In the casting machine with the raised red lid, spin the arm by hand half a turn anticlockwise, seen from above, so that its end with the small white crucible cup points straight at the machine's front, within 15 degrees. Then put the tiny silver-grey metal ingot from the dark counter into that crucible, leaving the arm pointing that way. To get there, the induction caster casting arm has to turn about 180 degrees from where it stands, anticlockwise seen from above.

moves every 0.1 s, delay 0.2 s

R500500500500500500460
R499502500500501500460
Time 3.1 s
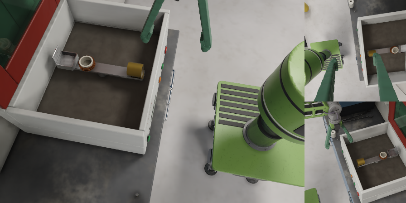C564 R517629356500600500402500518140e613532350

R496504500500503500460
R492508500500507501500
R487513501500511502500
R484517501500515502460
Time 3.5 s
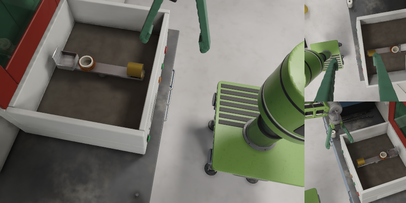C564 R516630356500600500402500522140e612532351

R481520501499517502460
R479521501499517503460
R480521501500518503460
R480521501500518503460
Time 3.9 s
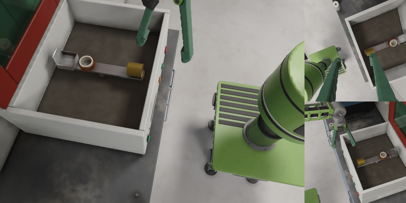C564 R509638357498600500410498544110e606536351

R480521500499518503460
R480521501499518503460
R479521502499517503460
R480521501499517503460
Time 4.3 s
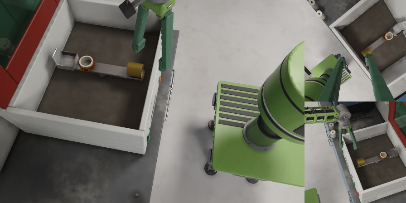C564 R500648357494600500426496567074e599540351

R480522501499518503460
R480521501498518503460
R480521501498518503460
R479521501498518503466
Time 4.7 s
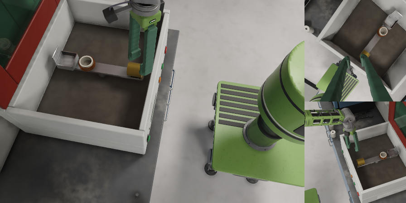C564 R491657358491600501447495584038e591546352

R480521500498517503500
R480520501498517503500
R480521501498518503500
R479523501498518503500
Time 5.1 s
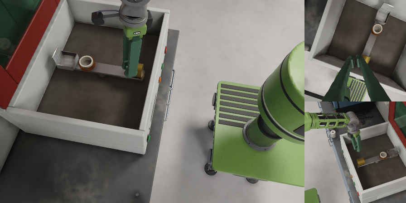C564 R482666358488599500471496596002e584553352

R480525501498517503500
R481530501498517503500
R480535502497517503500
R483540502498514502500
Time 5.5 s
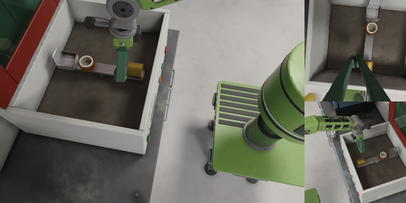C564 R473677359486599501498499600000e577561353

R488542502499510502500
R495536504499506502500
R500526510
R505515516500500502500
